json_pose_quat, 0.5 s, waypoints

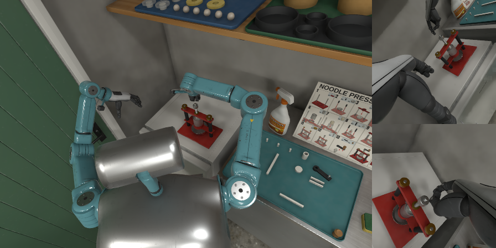R 575 -134 219, -14 4 -99, 94 -30 -15, 0, tips 32 78 94, 29 110 121, 5 40 64. L 552 198 271, 0 0 -100, -50 86 0, 96, tips 15 12 123, 21 -106 124, 4 -106 125. Base. Camera -199 -162 986, 65 8 -76, -5 -99 -15
{"right": {"position": [0.575, -0.134, 0.219], "rotation": [0.059, -0.806, -0.587, 0.043], "gripper": 0.000, "thumb": [0.032, 0.078, 0.094], "index": [0.029, 0.110, 0.121], "middle": [0.005, 0.040, 0.064]}, "left": {"position": [0.552, 0.198, 0.271], "rotation": [0.001, 0.260, -0.966, 0.002], "gripper": 0.096, "thumb": [0.015, 0.012, 0.123], "index": [0.021, -0.106, 0.124], "middle": [0.004, -0.106, 0.125]}, "base": [0.000, 0.000, 0.000]}

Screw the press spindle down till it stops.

{"right": {"position": [0.599, -0.132, 0.220], "rotation": [0.019, -0.614, -0.789, 0.025], "thumb": [0.032, 0.078, 0.095], "index": [0.028, 0.110, 0.121]}, "base": [0.000, 0.000, -0.001]}
